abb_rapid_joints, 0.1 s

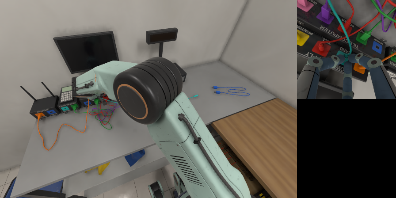R joints -33 32 81 -60 32 -13, 642 298 123, 69 -2 -72, 3 100 0, 8, tips 0 -13 143, 11 7 146, -6 7 145. Torso joints 153. Base. Head -21 47. Camera 57 182 603, 64 -24 -73, -35 -94 0
MoveAbsJ [-32.6,31.8,80.6,-60.0,32.2,-13.1], vmax, fine, tool0;
g_MoveTo 7.6;
Set_thumb [0.0,-12.7,143.3];
Set_index [10.9,7.1,145.8];
Set_middle [-6.4,7.2,144.5];
Set_torso [153.1];
Set_base [0.0,0.0,0.0];
Set_head [-20.6,47.0];

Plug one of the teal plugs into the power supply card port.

MoveAbsJ [-35.2,27.4,85.1,-58.3,39.8,-6.1], vmax, fine, tool0;
g_MoveTo 11.8;
Set_thumb [0.0,-14.4,144.3];
Set_index [14.9,9.1,145.8];
Set_middle [-12.0,9.2,145.0];
